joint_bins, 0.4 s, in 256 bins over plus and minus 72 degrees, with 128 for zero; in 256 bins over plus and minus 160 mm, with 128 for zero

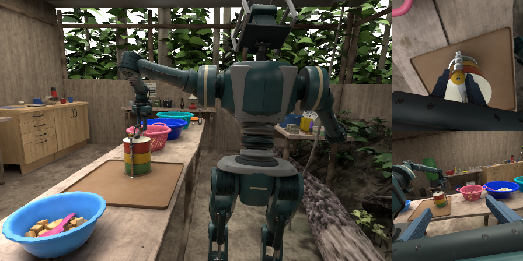R joints 29 34 6 108 -59 87 -47, 411 -179 436, 2 100 -7, 100 -1 8, 110. L joints 53 117 -73 108 -80 69 -37, 233 577 226, 1 1 -100, -48 -87 -1, 33. Torso joints 442. Base. Camera -921 152 459, 97 11 -20, 11 -99 2

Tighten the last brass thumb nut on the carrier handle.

128 128 128 128 128 128 128 255 122 129 132 128 130 126 217 76 127 128 128 128
